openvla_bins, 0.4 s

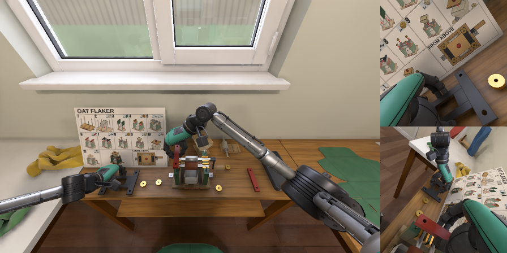R -54 112 507, 0 76 65, -100 0 0, 15, tips 15 32 124, 24 62 126, 6 62 125, -10 41 58, -21 40 53. L -318 248 572, 1 73 68, 0 68 -73, 48, tips 15 -15 124, 24 -78 125, 6 -79 125, -10 -43 56, -22 -42 51. Head 0 38. Camera 585, 0 -75 -66

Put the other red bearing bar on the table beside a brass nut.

171 118 108 129 161 157 1 127 128 128 128 128 128 128 128 128 128 129 127 128 128 128 128 128 128 128 128 128 90 128 128 128 128 128 128 128 128 128 128 128 128 128 128 128 128 128
